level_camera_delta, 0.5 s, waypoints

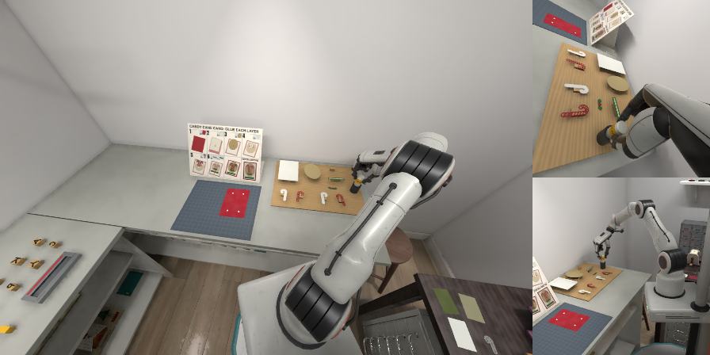R 479 661 621, -1 100 0, -73 -1 68, 13, tips 22 42 176, 22 88 178, 9 64 89, -14 61 79, -31 59 72. Base. Camera 1566, 0 73 69, 100 0 0

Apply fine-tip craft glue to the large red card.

R500506500501500499503t500498500i500502500m500500500r500500500l501500500 B500500500
